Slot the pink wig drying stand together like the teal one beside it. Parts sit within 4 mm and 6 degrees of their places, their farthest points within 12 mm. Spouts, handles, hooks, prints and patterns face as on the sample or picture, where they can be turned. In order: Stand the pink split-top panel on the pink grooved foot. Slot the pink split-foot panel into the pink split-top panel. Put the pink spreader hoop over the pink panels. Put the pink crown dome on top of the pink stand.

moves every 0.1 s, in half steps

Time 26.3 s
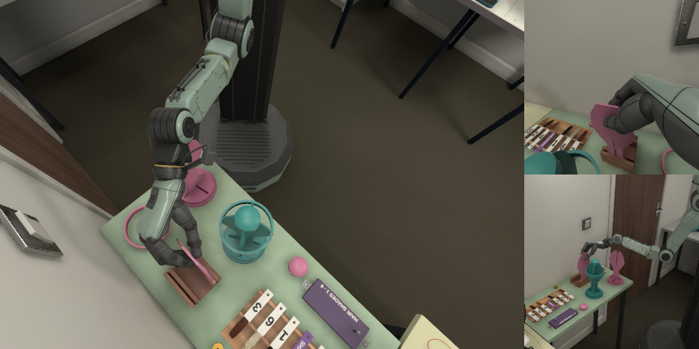C566 R476649269546570445435484425002t520544649i527567650m505564650r484562646e492632406

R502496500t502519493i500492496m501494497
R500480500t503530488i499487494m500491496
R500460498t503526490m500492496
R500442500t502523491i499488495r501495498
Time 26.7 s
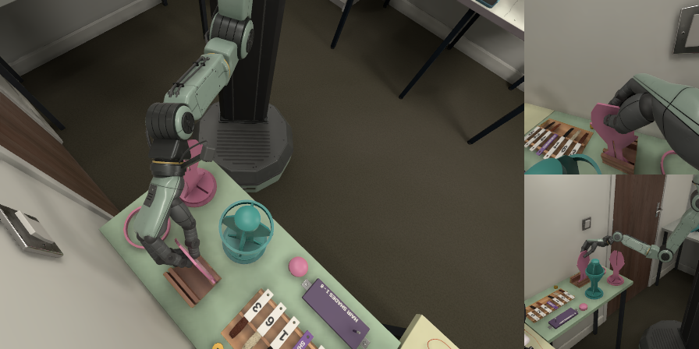C566 R476644269546570446435484425000t521548648i526567649m505564650r484562646e492631405

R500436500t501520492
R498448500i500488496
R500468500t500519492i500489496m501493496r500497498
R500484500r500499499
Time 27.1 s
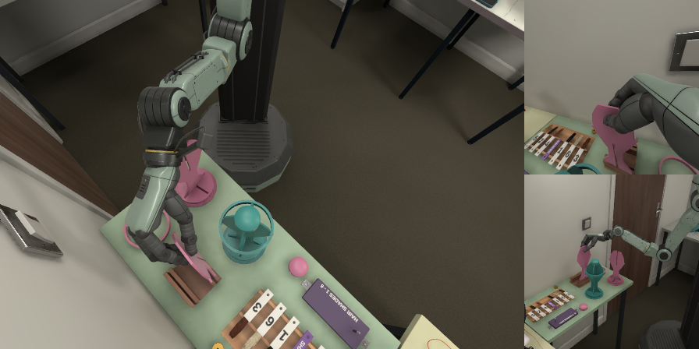C566 R476634269546570445435484425000t522548648i526567650m505563649r484559645e491630402

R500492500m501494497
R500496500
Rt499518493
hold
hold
